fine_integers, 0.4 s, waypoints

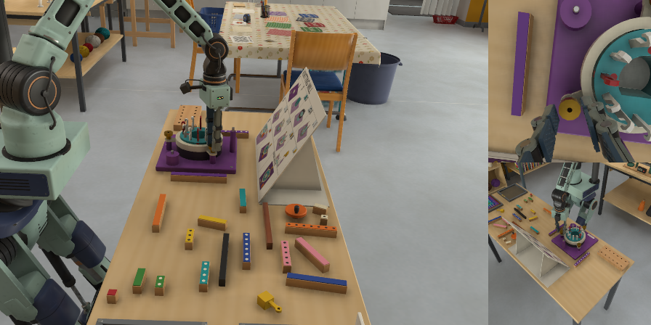R 427 279 91, 0 0 -100, -40 92 0, 33. Base. Camera 497 -1003 686, 2 89 -46, 100 0 4
42731,27857,9060,-6360,30742,15,3263,0,0,0

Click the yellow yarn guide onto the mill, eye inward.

42651,27694,10659,-7250,30549,-107,3263,-2,9,-2
